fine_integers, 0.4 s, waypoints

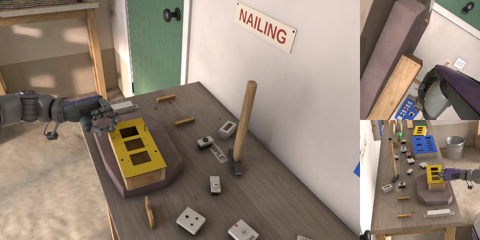R 624 164 118, 40 -90 -17, 92 39 5, 0, tips 17 42 103, 20 51 102, 5 42 113, -8 29 65, -17 31 58. Base. Camera 502 -407 601, 37 69 -62, 89 -45 3
62378,16425,11795,10291,14858,-8003,0,1665,4246,10252,2019,5114,10229,500,4185,11271,-758,2915,6502,-1719,3054,5783,0,0,0

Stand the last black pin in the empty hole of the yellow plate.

62335,16338,11492,10299,14873,-8003,0,1914,5553,9357,2294,3841,9132,495,4199,11287,-778,2936,6379,-1655,3061,5884,7,0,0
